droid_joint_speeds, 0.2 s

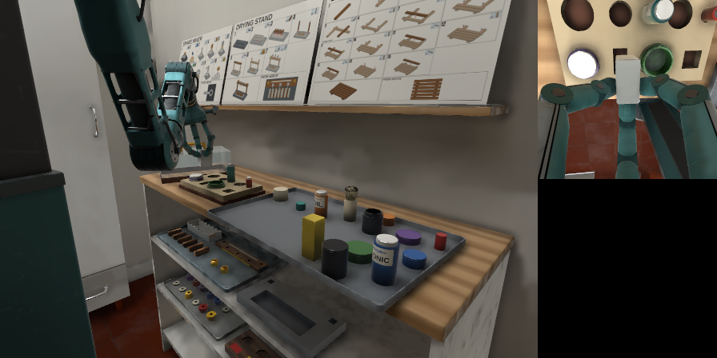R joints -31 16 124 3 -101 161, 430 187 127, 11 -14 -98, -67 -75 3, 14, tips 0 -18 151, 16 9 151, -8 5 148. Torso joints 714. Camera -217 -525 287, 79 55 -25, 57 -82 -1

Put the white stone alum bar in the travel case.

[0.28, -0.45, 0.03, 0.48, 0.74, -0.05, 1.00, 0.000, 0.000, 0.000, -0.003, -0.003, -0.005, -0.003, 0.000, 0.005, 0.000]
